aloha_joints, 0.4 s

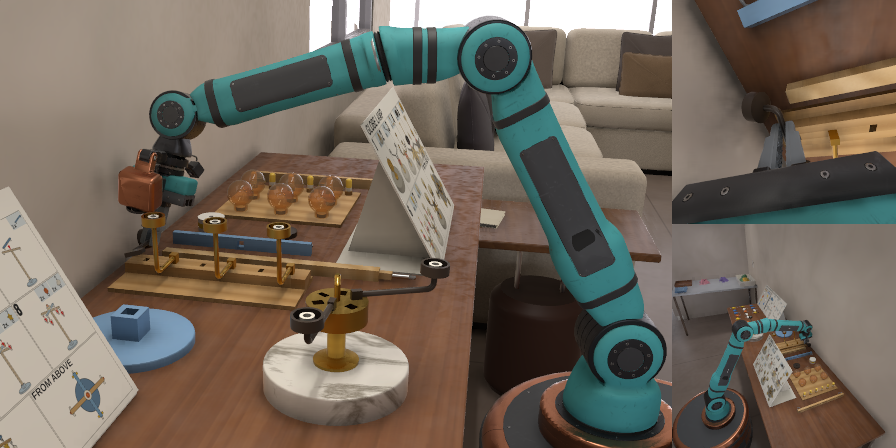R joints -24 23 84 15 60 -84, 836 395 52, 11 29 -95, -97 -18 -17, 7. Base. Camera -48 1437 537, 42 -85 -32, -89 -45 2
[-0.416, 0.409, 1.460, 0.254, 1.055, -1.466, 0.06, 0.000, 0.000, 0.000]

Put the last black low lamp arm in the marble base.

[-0.440, 0.355, 1.357, 0.204, 1.244, -1.178, 0.00, 0.000, 0.000, 0.000]
